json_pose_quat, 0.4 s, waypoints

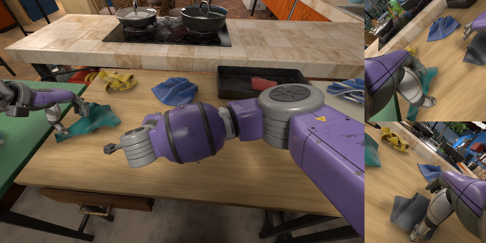R 500 97 853, 25 -1 -97, 97 -5 25, 96, tips 15 -13 123, 21 106 124, 4 106 125, -13 106 122. L 476 313 952, 0 0 -100, -96 29 0, 56, tips 15 -11 124, 21 -82 125, 3 -83 125, -12 -83 121. Base. Head 0 49. Camera 167 0 1304, 66 0 -75, 0 -100 0
{"right": {"position": [0.500, 0.097, 0.853], "rotation": [0.090, 0.719, 0.684, 0.086], "gripper": 0.096, "thumb": [0.015, -0.013, 0.123], "index": [0.021, 0.106, 0.124], "middle": [0.004, 0.106, 0.125], "ring": [-0.013, 0.106, 0.122]}, "left": {"position": [0.476, 0.313, 0.952], "rotation": [0.000, 0.596, -0.803, 0.001], "gripper": 0.056, "thumb": [0.015, -0.011, 0.124], "index": [0.021, -0.082, 0.125], "middle": [0.003, -0.083, 0.125], "ring": [-0.012, -0.083, 0.121]}, "base": [0.000, 0.000, 0.000], "head": [0.001, 0.850]}

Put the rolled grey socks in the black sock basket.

{"right": {"position": [0.501, 0.097, 0.830], "middle": [0.004, 0.107, 0.125], "ring": [-0.013, 0.107, 0.122]}, "left": {"middle": [0.004, -0.082, 0.125], "ring": [-0.013, -0.083, 0.122]}, "head": [0.002, 0.849]}
